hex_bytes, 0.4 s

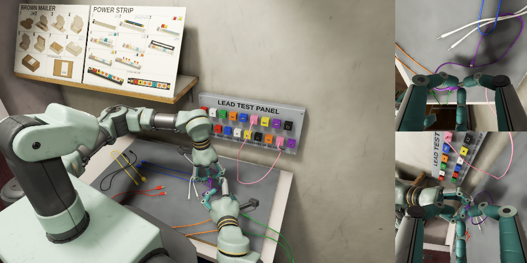R 38 648 626, -7 8 99, -15 98 -9, 27, tips 0 -21 133, 19 11 132, -19 11 133. L 5 692 714, 13 99 -4, -13 5 99, 14, tips 0 13 132, 13 -6 132, -15 -8 132. Base. Camera 799, -3 56 83, 100 6 0

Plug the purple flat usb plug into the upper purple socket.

7618398398097E280FCFC8008008008008008008008008008048027FF800800800EE4800800800800800800800800800800800800
